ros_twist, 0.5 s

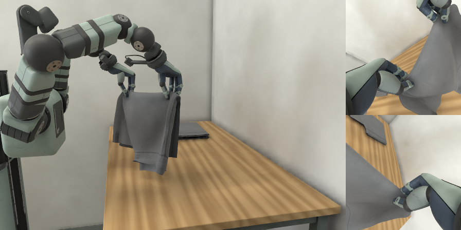R 529 -234 299, 11 -9 -99, 81 59 3, 3, tips 14 26 105, 18 42 105, 4 40 106, -10 39 103. L 397 -100 293, 11 -8 -99, -92 -38 -7, 2, tips 16 -29 105, 19 -45 106, 2 -40 107, -10 -39 102. Base. Camera 384 -1122 419, 16 97 -20, 99 -17 -1

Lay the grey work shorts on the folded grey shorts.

right_twist: {linear: {x: 0.002, y: 0.000, z: -0.001}, angular: {x: 0.00, y: 0.00, z: 0.00}}
right_gripper: {position: 0.000}
right_thumb: {thumb_x: 0.000, thumb_y: 0.000, thumb_z: 0.000}
right_index: {index_x: 0.000, index_y: 0.000, index_z: 0.000}
right_middle: {middle_x: 0.000, middle_y: 0.000, middle_z: 0.000}
right_ring: {ring_x: 0.000, ring_y: 0.000, ring_z: 0.000}
left_twist: {linear: {x: 0.002, y: 0.000, z: -0.001}, angular: {x: 0.00, y: 0.00, z: 0.00}}
left_gripper: {position: 0.001}
left_thumb: {thumb_x: 0.000, thumb_y: 0.000, thumb_z: 0.000}
left_index: {index_x: 0.000, index_y: 0.000, index_z: 0.000}
left_middle: {middle_x: 0.000, middle_y: 0.000, middle_z: 0.000}
left_ring: {ring_x: 0.000, ring_y: 0.000, ring_z: 0.000}
cmd_vel: {linear: {x: 0.117, y: -0.016}, angular: {z: 0.420}}
